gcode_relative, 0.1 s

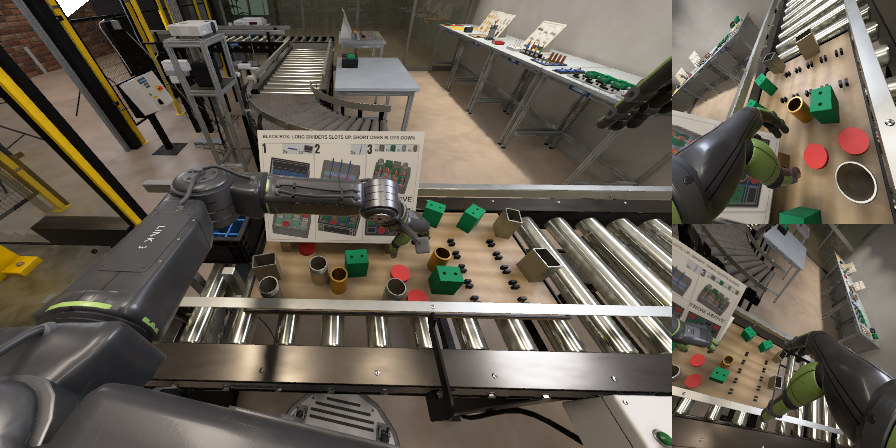R 403 -293 436, 0 0 -100, 100 0 0, 96, tips 15 -12 123, 21 106 124, 4 106 125, -13 107 122, -28 104 102. L 469 -101 100, 2 0 -100, -62 79 -1, 57, tips 15 -11 124, 24 -82 125, 6 -83 125, -10 -40 66, -21 -39 60. Base. Head 10 47. Camera 102 13 559, 67 12 -73, 17 -98 0

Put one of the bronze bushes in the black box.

T1 G91 G1 X0.1 Y2.4 Z0.5 A-0.2 B0.0 C0.0 S96.0
T2 G91 G1 X0.1 Y1.8 Z0.1 A0.0 B0.0 C0.0 S56.9
M100 (base) 2.2 -13.7 0.0
